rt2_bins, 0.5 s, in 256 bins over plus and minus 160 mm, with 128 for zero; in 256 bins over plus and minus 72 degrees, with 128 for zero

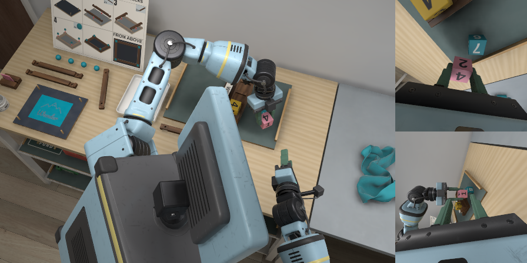R 528 111 184, 45 83 -34, 23 -47 -85, 42. L 557 305 104, 4 -26 -97, 99 10 1, 39. Base. Camera 112 -260 1295, 15 45 -88, 94 -35 -2

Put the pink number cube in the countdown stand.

0 128 128 128 128 128 128 158 125 212 139 127 128 165 255 128 128 128
